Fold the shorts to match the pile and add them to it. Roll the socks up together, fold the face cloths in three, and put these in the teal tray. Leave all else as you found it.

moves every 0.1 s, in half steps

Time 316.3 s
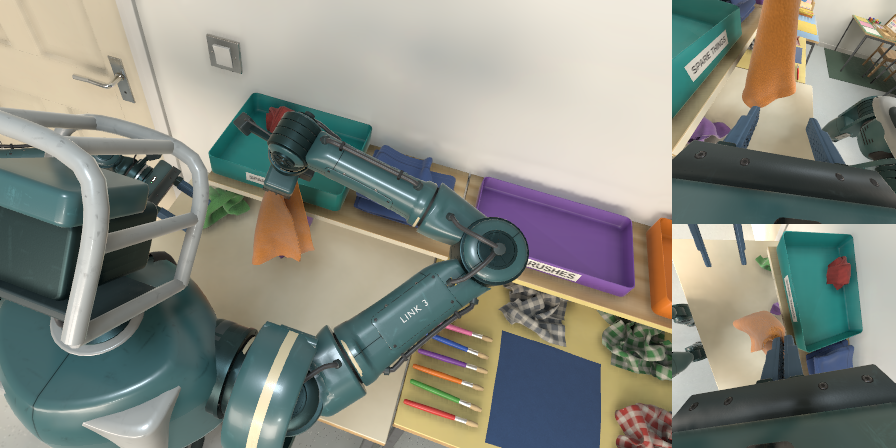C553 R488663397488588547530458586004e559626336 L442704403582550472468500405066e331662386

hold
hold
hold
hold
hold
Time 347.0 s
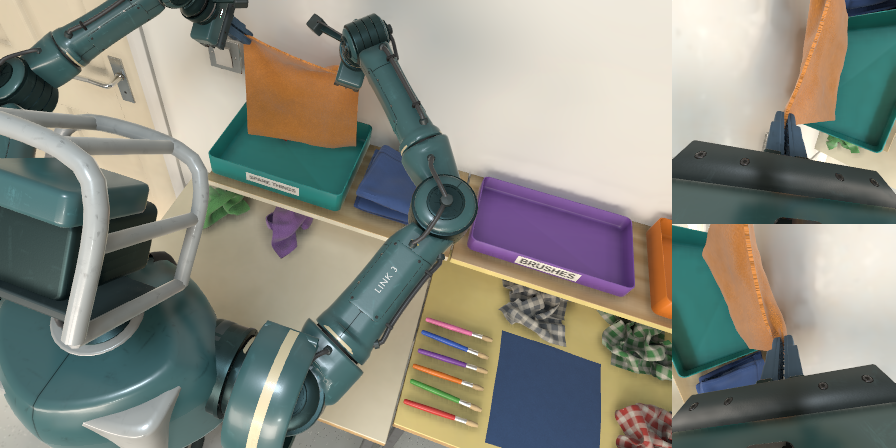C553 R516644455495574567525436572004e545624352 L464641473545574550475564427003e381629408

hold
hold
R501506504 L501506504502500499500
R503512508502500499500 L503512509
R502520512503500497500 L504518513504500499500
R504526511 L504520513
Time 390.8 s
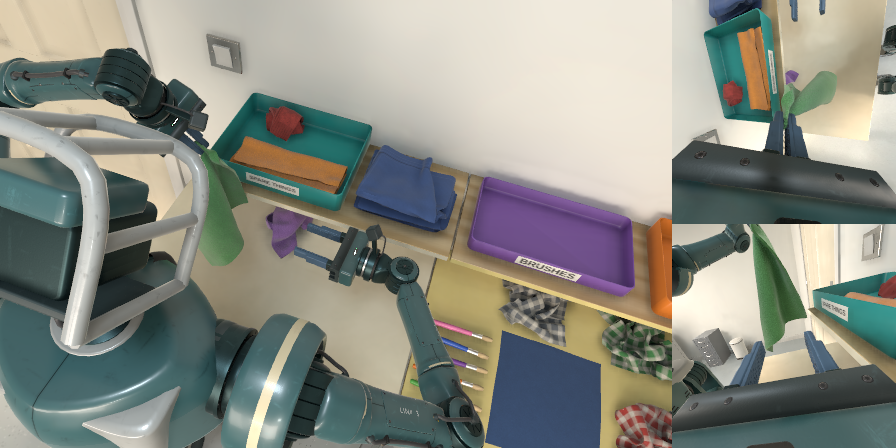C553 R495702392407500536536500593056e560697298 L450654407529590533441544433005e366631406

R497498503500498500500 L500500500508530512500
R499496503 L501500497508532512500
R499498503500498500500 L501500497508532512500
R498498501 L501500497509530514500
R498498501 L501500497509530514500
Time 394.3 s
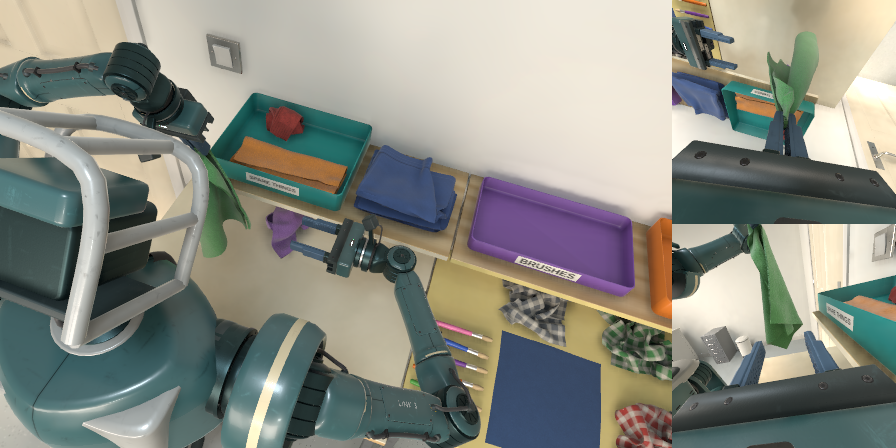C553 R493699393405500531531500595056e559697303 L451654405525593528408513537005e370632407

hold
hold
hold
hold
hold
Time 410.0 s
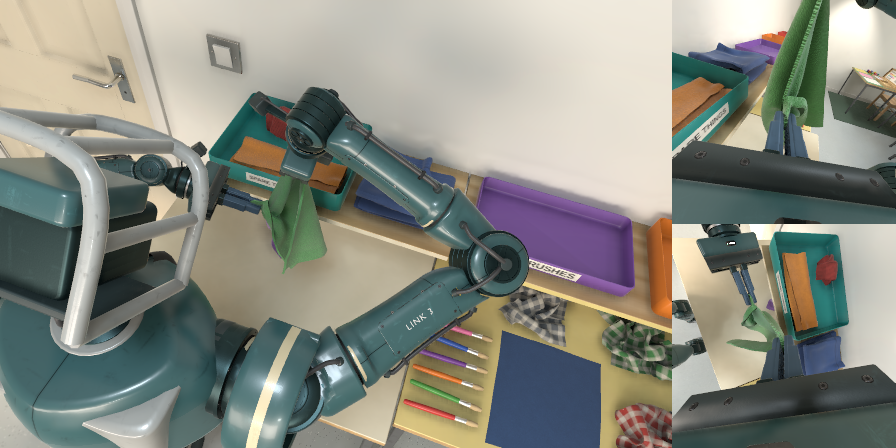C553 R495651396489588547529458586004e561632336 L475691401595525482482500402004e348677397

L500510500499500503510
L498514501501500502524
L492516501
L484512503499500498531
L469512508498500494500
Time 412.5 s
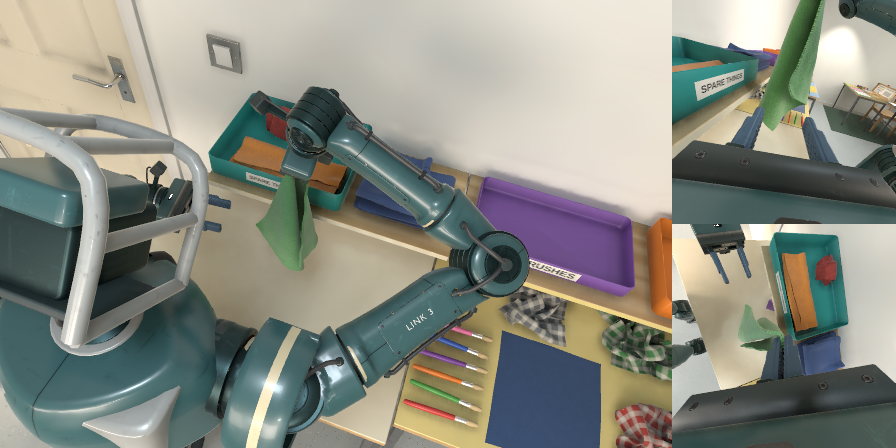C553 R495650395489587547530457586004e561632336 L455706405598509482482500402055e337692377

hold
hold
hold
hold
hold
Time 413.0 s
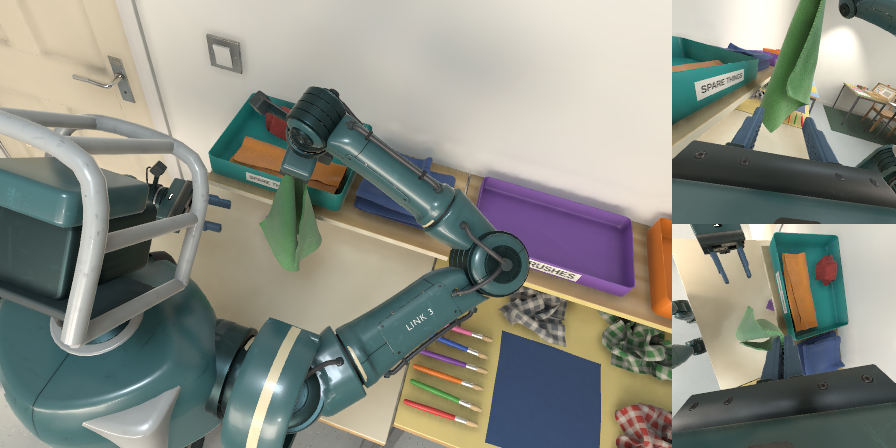C553 R495650395489587547530457586004e561632336 L455706405598509482482500402055e337692377

hold
hold
hold
hold
hold
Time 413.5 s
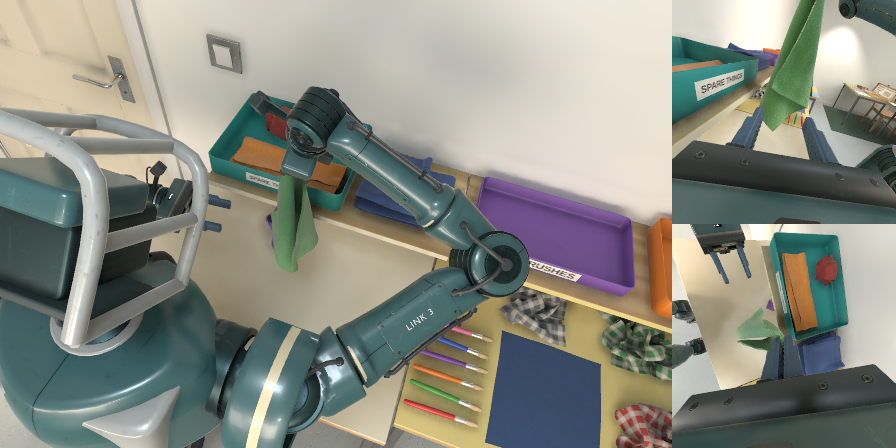C553 R495650395489587547530457586004e561632336 L455706405598509482482500402055e337692377

hold
hold
hold
hold
hold
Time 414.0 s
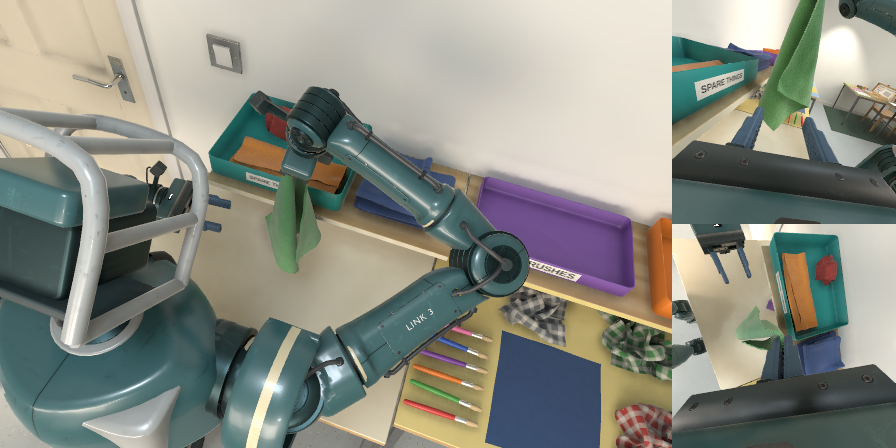C553 R495650395489587547530457586004e561632336 L455706405598509482482500402055e337692377

hold
hold
hold
hold
hold
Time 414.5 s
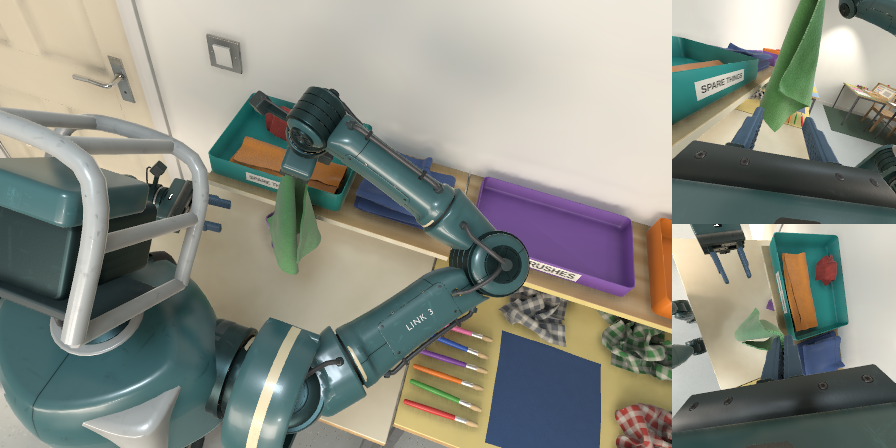C553 R495650395489587547530457586004e561632336 L455706405598509482482500402055e337692377

hold
hold
hold
hold
hold
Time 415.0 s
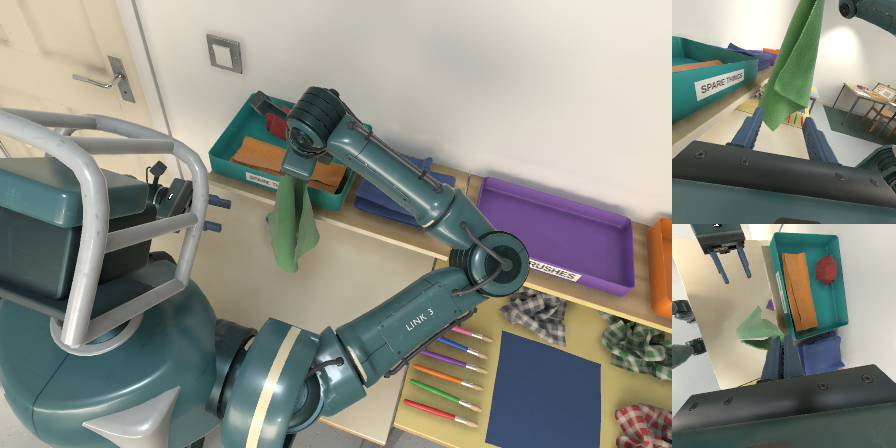C553 R495650395489587547530457586004e561632336 L455706405598509482482500402055e337692377

hold
hold
hold
hold
hold
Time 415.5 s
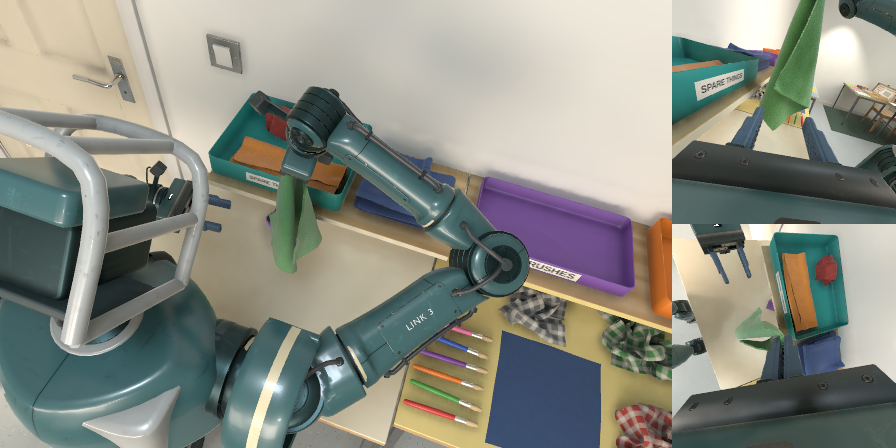C553 R495650395489587547530457586004e561632336 L455706405598509482482500402055e337692377

hold
hold
hold
hold
hold
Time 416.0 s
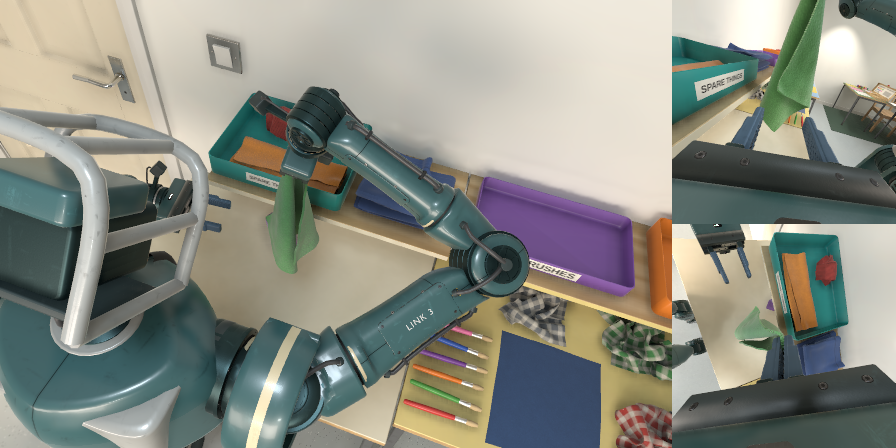C553 R495650395489587547530457586004e561632336 L455706405598509482482500402055e337692377

hold
hold
hold
hold
hold
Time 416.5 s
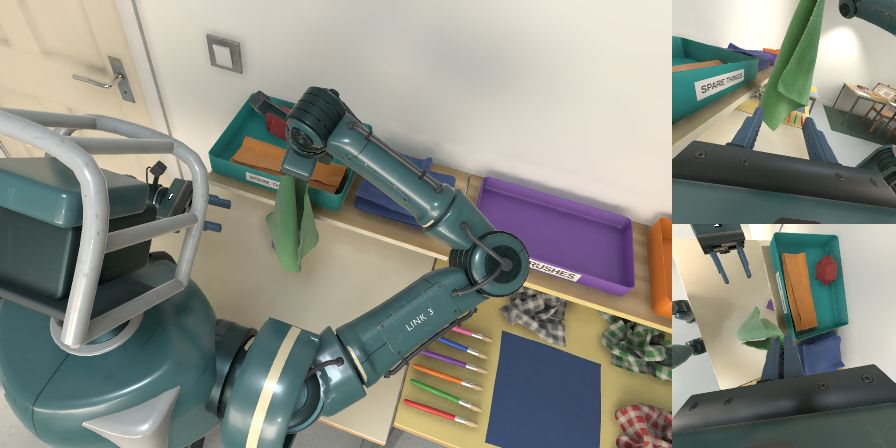C553 R495650395489587547530457586004e561632336 L455706405598509482482500402055e337692377

hold
hold
hold
hold
hold
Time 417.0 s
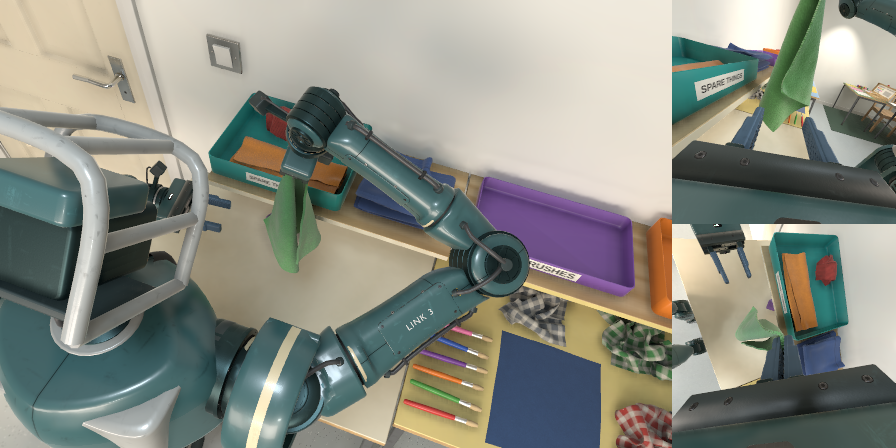C553 R495650395489587547530457586004e561632336 L455706405598509482482500402055e337692377

hold
hold
hold
R500500500500496500500 L504498499500502500500
R500500500500492500500 L507498496500504500500
R500500500500488500500 L511498494501506502500
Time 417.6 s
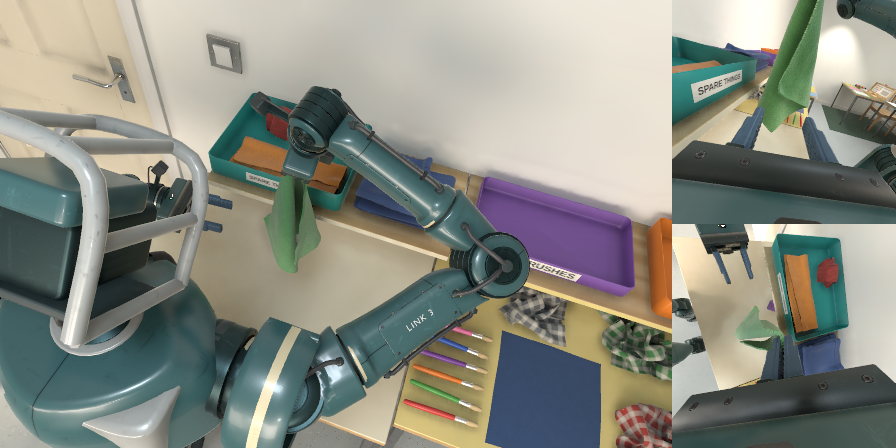C553 R495650395487588547526458587004e561632336 L456705405598509480480500402055e338692378

R500500500500486500500 L512496492501508502500
R500500500500484500500e506504492 L512494492501510502500
R500500500500482500500 L514496491501510502500
R500500500500482500500 L516494491501510502500
R500500500500482500500 L516494491501510502500
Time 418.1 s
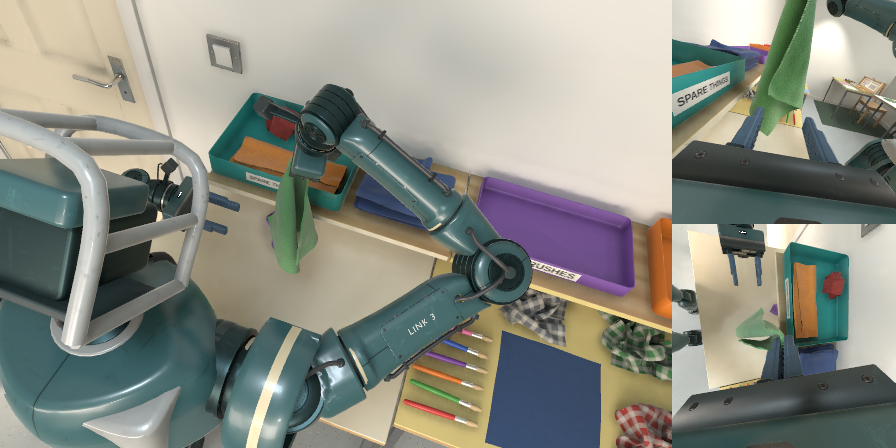C553 R495650395480588544512458590004e562634335 L459704402595511471471500404055e341692382

R500500500500480500500 L514494491501512502500
R500500500500480500500 L515494489501512502500
R500500500500482500500 L516494491501510502500
R501500502500482500500 L516494491501510502500
R500500500500482500500 L513494489501510502500
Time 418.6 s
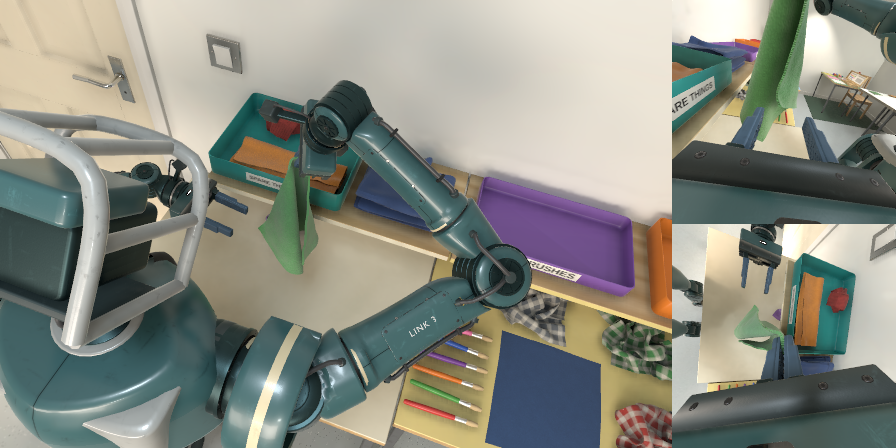C553 R495650396473588540496458591004e563636335 L464702400592512462462500408055e346693386

R500500500500482500500 L514494491501510502500
R500500500500482500500 L514494491501510502500
R500500500500484500500 L512494492501510502500e516494516
R500500500500488500500 L510496492500508500500e513494513
R500498500502492499500 L507496496500504500500
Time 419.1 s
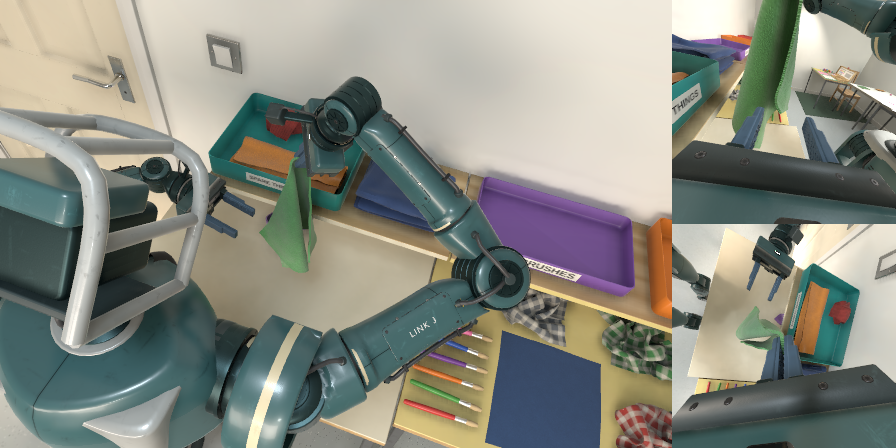C553 R495650396467588536484458589004e563638335 L467701398588513455454500411055e351692389

R502500499500494500500 L503500497
R500500500500498500500
R500500500
hold
hold
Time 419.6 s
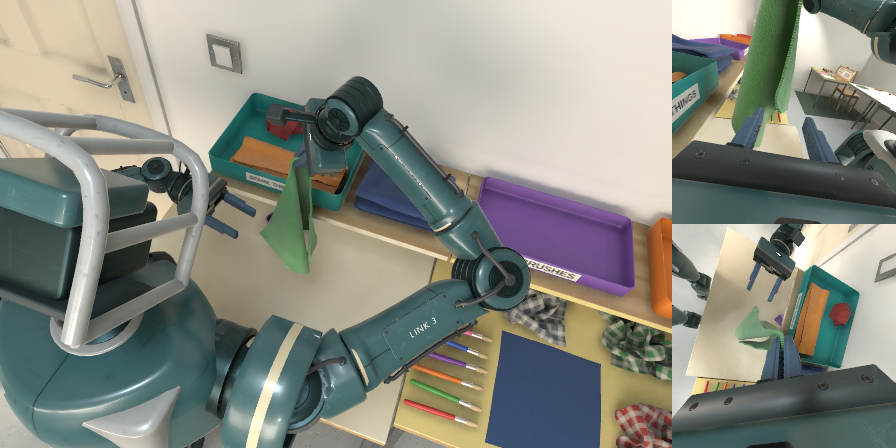C553 R495650396467587535483458589004e563639335 L467701397588514454454500411055e351692390

hold
hold
hold
hold
hold
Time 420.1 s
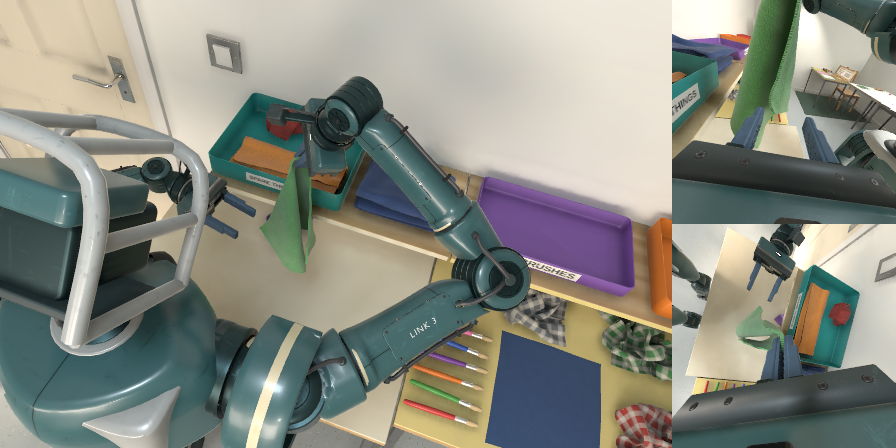C553 R495650396467587535483458589004e563639335 L467701397588514455454500411055e351692390

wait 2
L505500503500502500500
L512500504500504500500
L521502508500506500500
L528502508500508500500
L530504503500508500500
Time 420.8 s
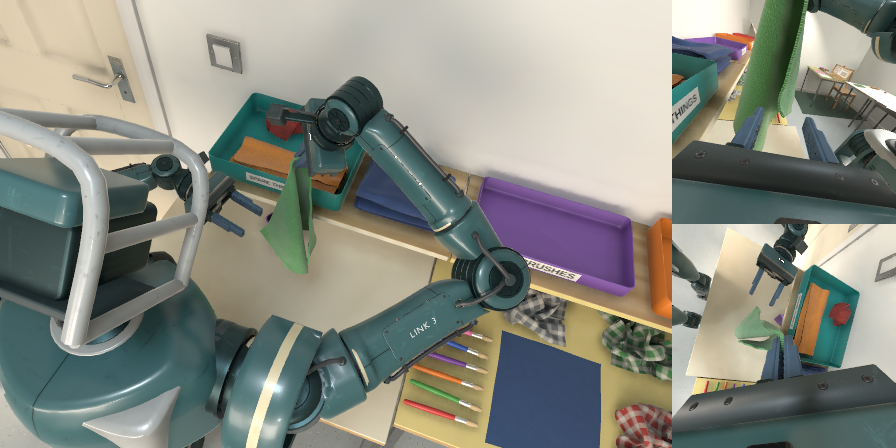C553 R495650396467587535483458589004e563639335 L471702399586514451450500413055e356693392

L530504496500506500496
L528504491500504500500
L527504487500504500500
L521504487
L516502491500502500500
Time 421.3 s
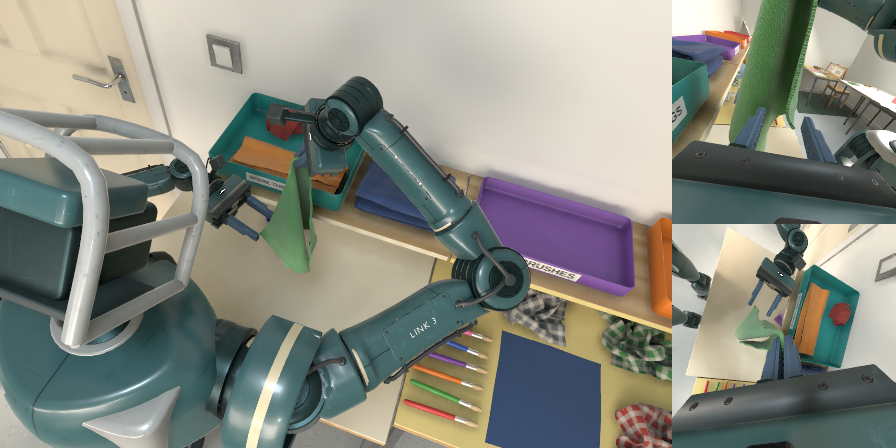C553 R495650396467587535483458589004e563638335 L478703396584514447447500415051e364695394

hold
hold
hold
L500500500
hold
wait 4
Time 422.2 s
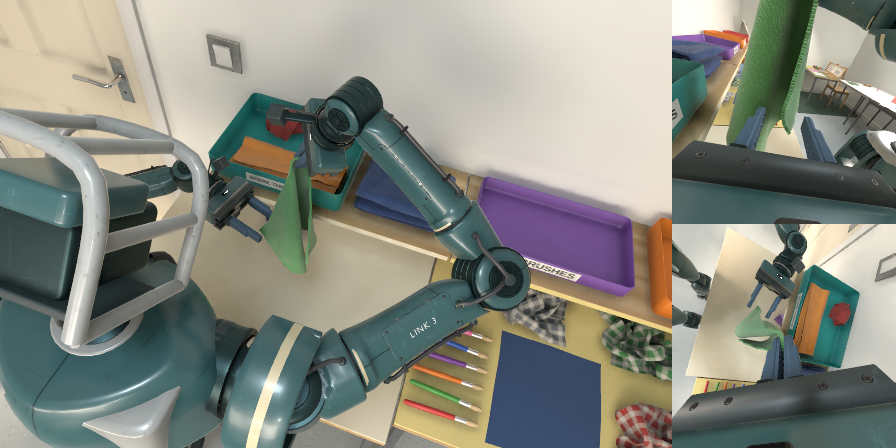C553 R495650396467587535483458589004e563639335 L479703396583514447446500416051e365696394

hold
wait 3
L500502500500500500492
L502502499500500500485
hold
L502502499500500500488
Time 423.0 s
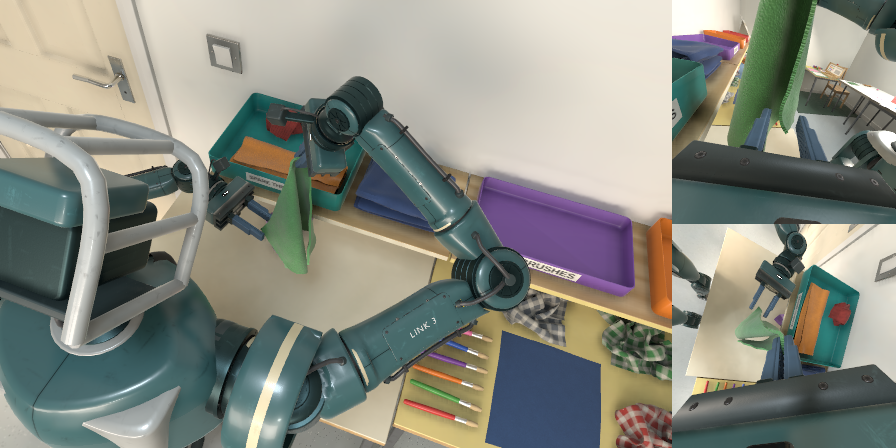C553 R495650396467587535483458589004e563639335 L479703396583514447446500416036e365696394

L502502499
L501502497500500500493
hold
L502502499500500500493
L502502499
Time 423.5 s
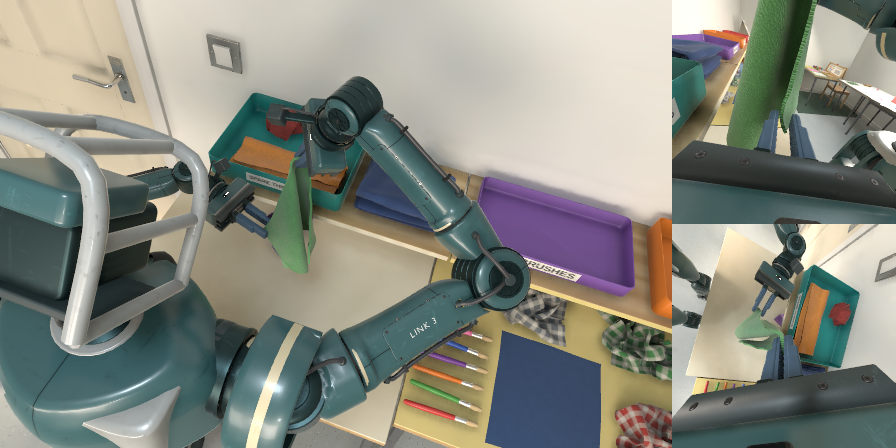C553 R495650395467587535483458589004e563639335 L480703395583514447446500416014e365696394

L502502499500500500495
L502500499
L502500499500500500495
L504502499
hold
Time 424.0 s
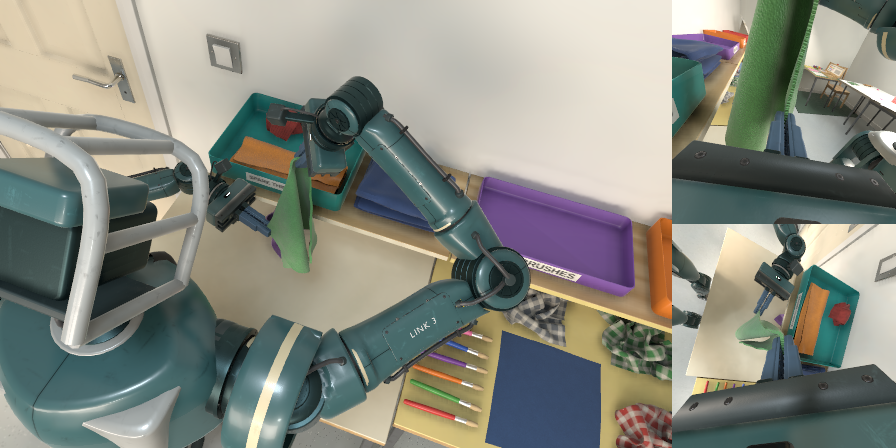C553 R495650396467587535483458589004e563639335 L480704395583514447446500416003e366696394

hold
L499500498
hold
hold
L495496504503498503500
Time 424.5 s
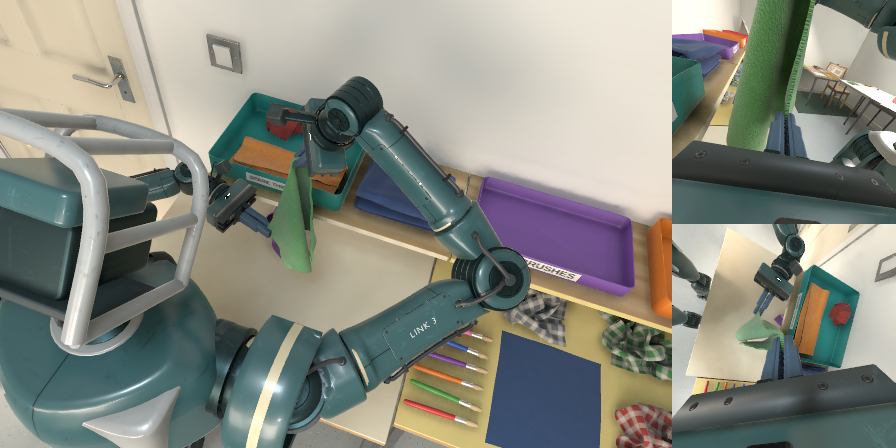C553 R495650395467587535483458589004e563639335 L480704395583514447446500416003e366696394

R501498502500502500500 L489492506506498504500
R503494501502504499500 L484488509508496506500e478474509
R503492503502506499500 L480486511511494507500
R503492503502506499500 L475482513512494511500
R503492503502506499500 L473478513513492513500
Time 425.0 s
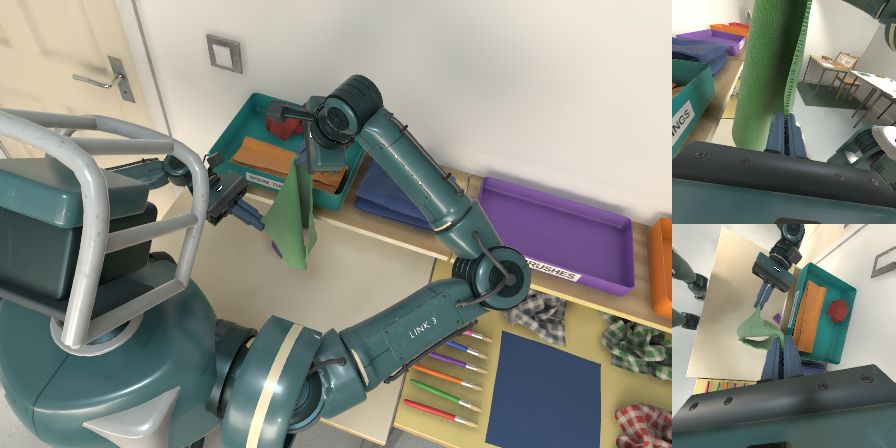C553 R495649396468587537486457589004e563638335 L476701397585523452450503414003e360690396

R503492503503508501500 L473478515514492510500
R503492503503508501500 L475478514514492510500
R504492505504508499500 L477476514512492511500
R504492505504506499500 L477474514515492512500
R503492503502506499500 L475474514515494512500
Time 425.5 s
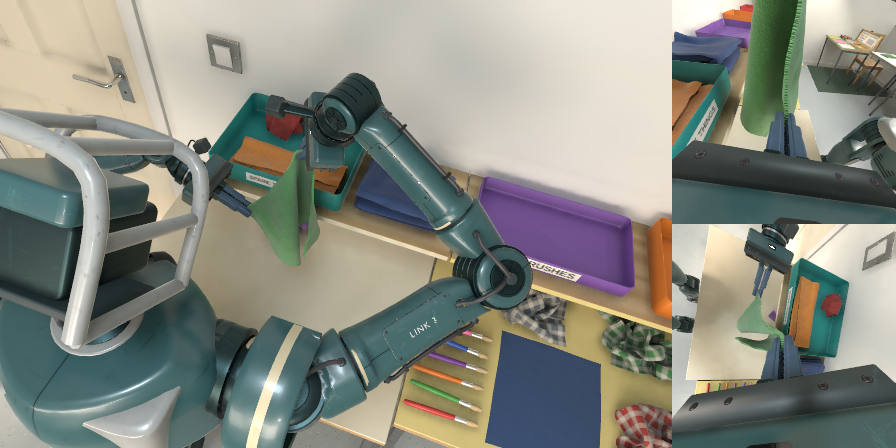C553 R496647397471586542492454589004e563636334 L469694401585537462456510411003e352680397

R503492503503508501500 L475474514514494510500
R503492503503508501500 L477472514514492510500
R503492503502508499500 L479472513514492510500
R504492505502506499500 L479472513512492511500
R504492505502506499500 L480470515512492511500
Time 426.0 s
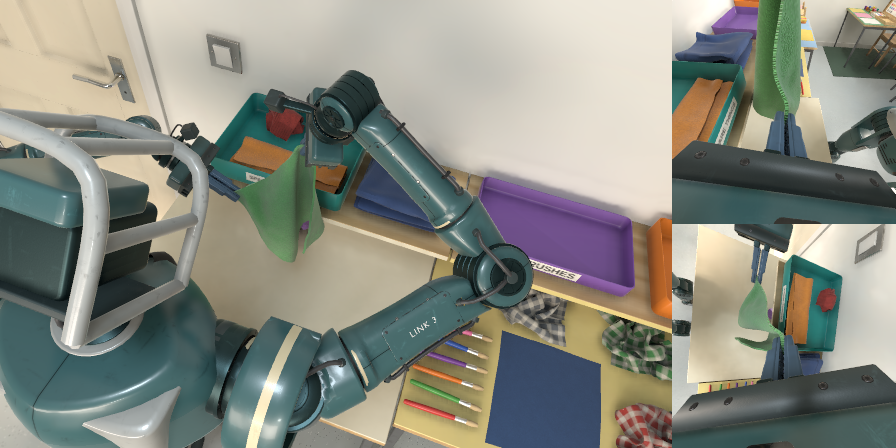C553 R497645398474585545498453588004e563635334 L463687406583550473461517410003e347671398

R504492505503508501500 L479470513515492512500e485460501
R503492503504508501500 L481468513515492512500
R503492503504508499500 L481468513514492510500
R505492503502508499500 L482468514514492510500
R504492505502506499500e501490496 L483468512514492510500
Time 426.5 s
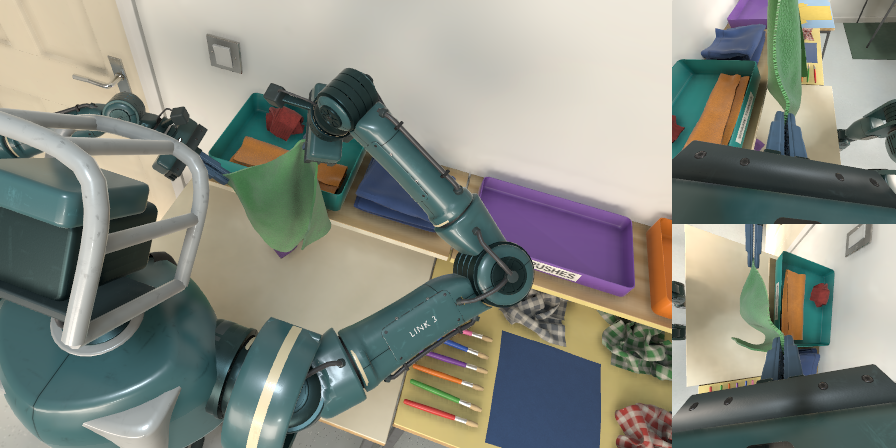C553 R498643399478584549504451587004e563634334 L458678409579560486465525410003e344662398

R504492505503506501500 L483466512513492513500
R503492503503508501500 L484464514513492513500
R503492503502508499500 L485464513514492510500
R503492503502508499500 L485464511514492510500
R504492505502506499500 L485464511515492512500
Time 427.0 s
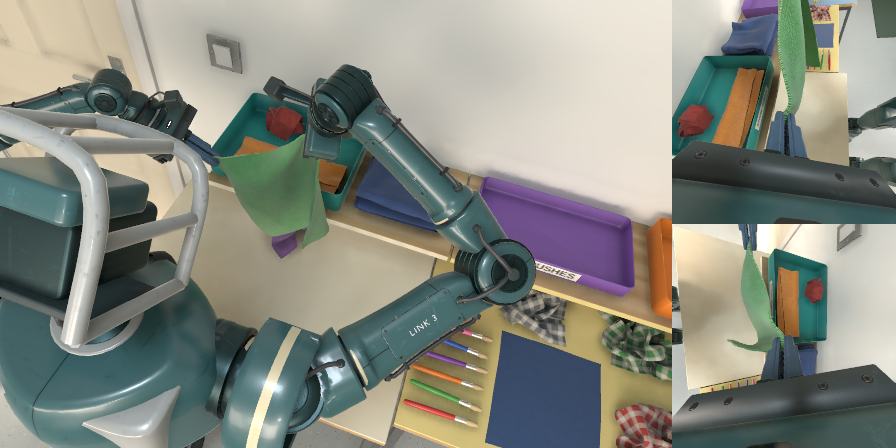C553 R499641400481583552510449585004e562632334 L454669413572569500469532411003e344654398

R503492503504506499500 L487464513515492512500
R503492503504508501500 L489464512514492510500
R503492503503508501500 L489462512514492510500
R504492505502508499500 L489462510513492513500
R504492505502506499500 L489462512513492513500
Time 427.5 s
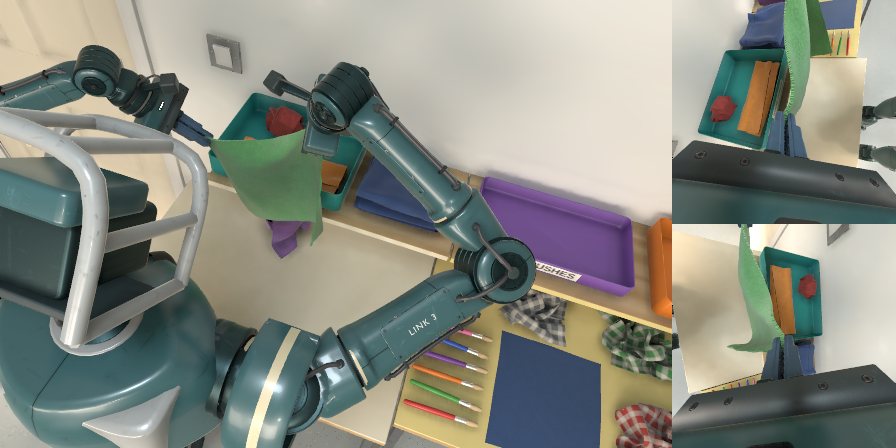C553 R500639401485582555515447583004e562630334 L451659416564575514472541413003e347647400

R503492503503506501500 L491462511514494510500
R503492503503508501500 L491460511514494510500e509464501
R503492503504508499500 L493458511514492510500e516462503
R503492503502508499500 L492458509515492512500
R503492503502506499500 L495458510515492512500
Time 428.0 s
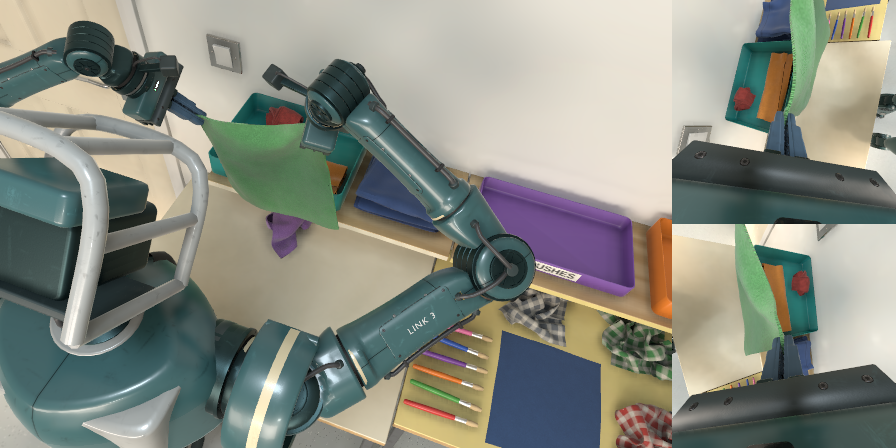C553 R501636402489581558521445581004e561629334 L448648419555579528473549417003e351638401

R504492505502506499500 L495458510514492510500
R504492505502508499500 L497458509514492510500
R503492503503508501500 L498460507514492510500
R503494503503506501500 L498464507511494509500
R503494503502504499500 L500472506509494508500
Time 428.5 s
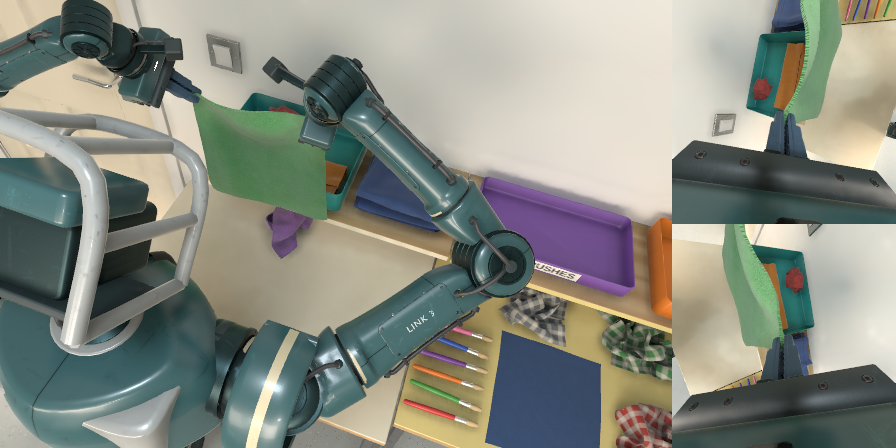C553 R502635403492580560526443578004e560627334 L447637422545579541474556421003e357630402

R503496501502504499500 L499480504506496506500
L499488503505498503500
R500500500
hold
hold
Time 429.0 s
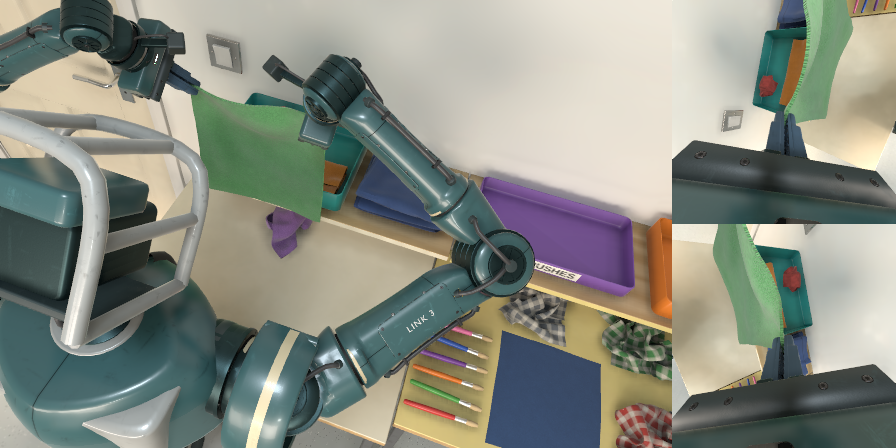C553 R502634404494579561527443577004e560627335 L447634422543579544474558423003e359627402

hold
hold
hold
hold
hold
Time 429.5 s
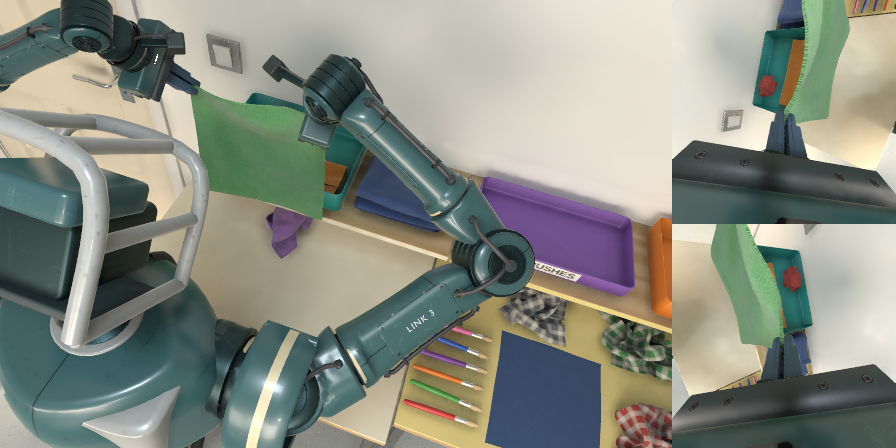C553 R502634404494579561527443577004e560627335 L447634422543579544473558423003e359627402

hold
hold
hold
hold
hold
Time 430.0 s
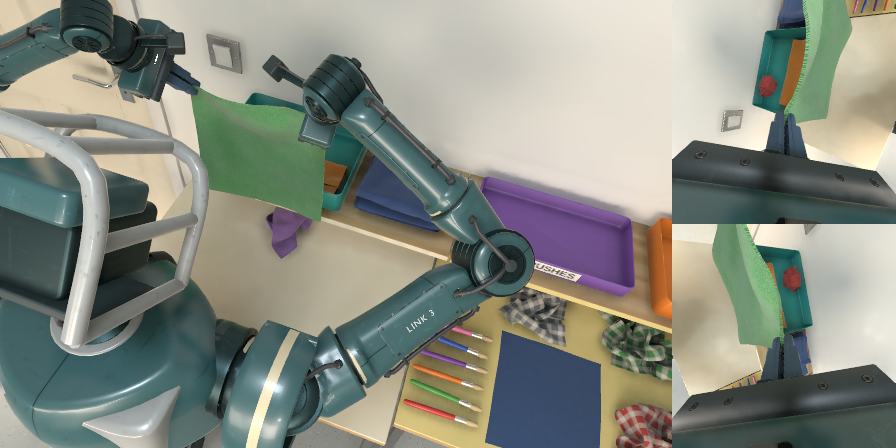C553 R502634404493579561527443577004e560627335 L447634422543579544473558423003e359627402

hold
hold
hold
hold
hold
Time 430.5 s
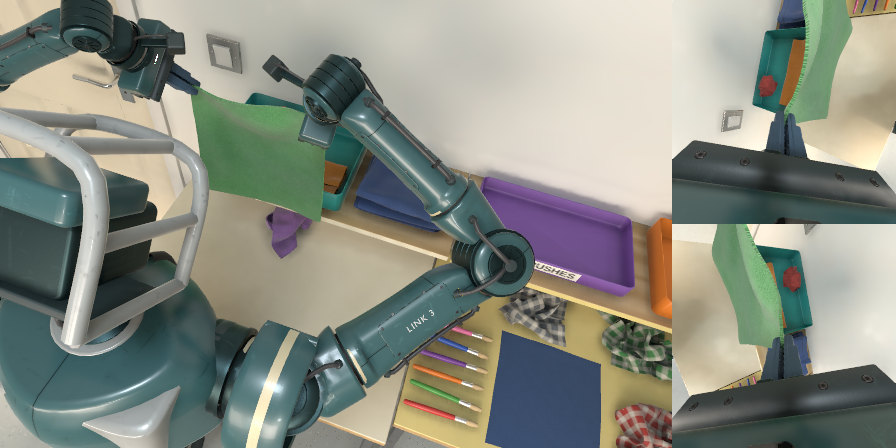C553 R502634404493579561527443577004e560627335 L447634422543579544474558423003e359627402

hold
hold
hold
hold
hold
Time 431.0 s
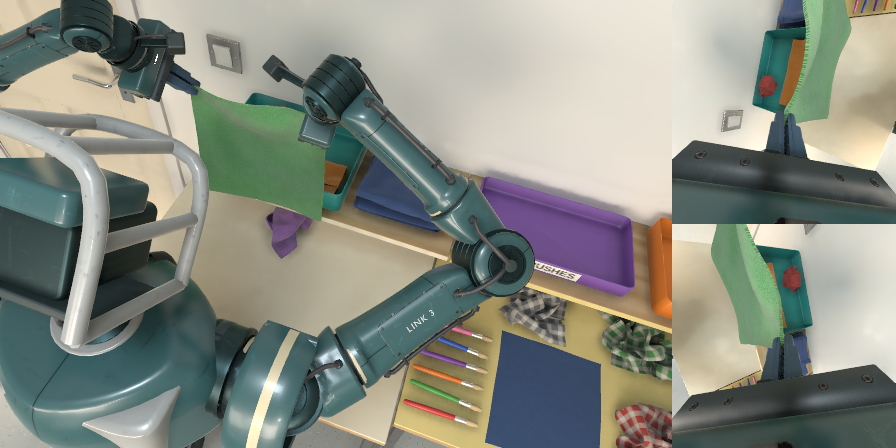C553 R502634404494579561527443577004e560627335 L447634422543579544473558423003e359627402

hold
hold
hold
hold
hold
R503494508502500499500 L503494509502500499500
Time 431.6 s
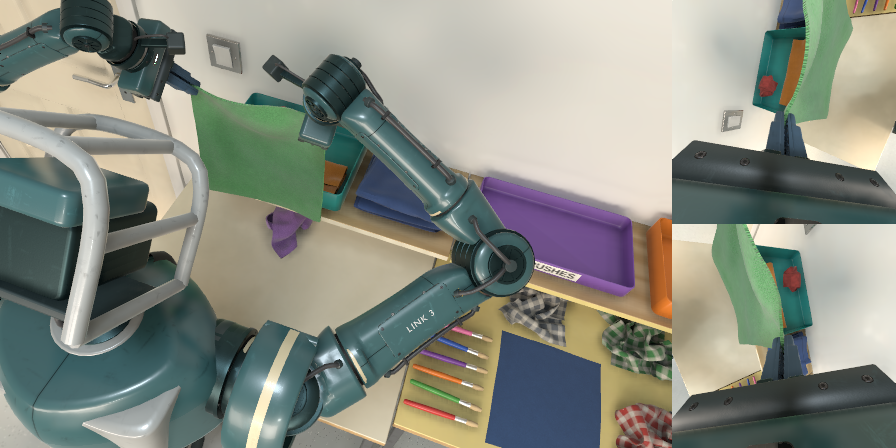C553 R502634404494579561527442577004e560627335 L447634423543579544473558423003e359627402

R504490520506500498500 L504486518504500499500
R506484530508500497500 L504478526506500498500
R507482535508500497500 L506474532509500497500
R512482542509500497500 L509474539511500496500
R514484548509500497500 L511476547509500497500e509492501
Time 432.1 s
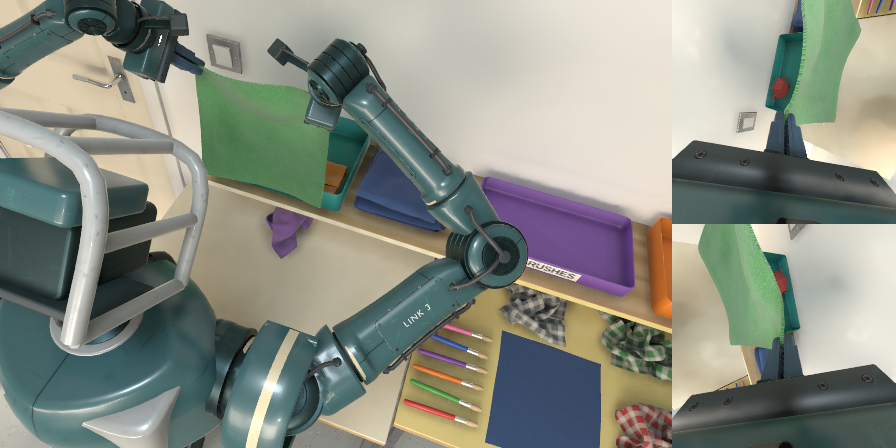C553 R505630413495575566525437573004e558627337 L449628431544575549475563427003e361626403

R514490550508500497500 L512482551508500497500
R516496549 L514490550
R516500549504500499500 L517498551504500499500
R516500549e490500514 L517500551506500498500
R516500549504500499500e489498512 L517500551
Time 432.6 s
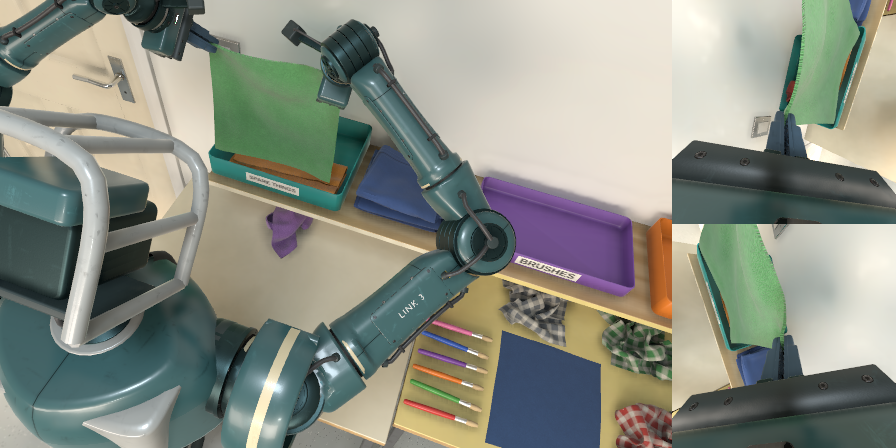C553 R509629426496573569524434571004e556627342 L454627445545572552475566429003e365626404

R516498549506500498500 L517498551503498497500
R516498549 L517498551503498497500
R516500549504502499500 L516500549504500499500
R516500549 L516500549504500499500
R516502549504500499500 L517500551504500499500
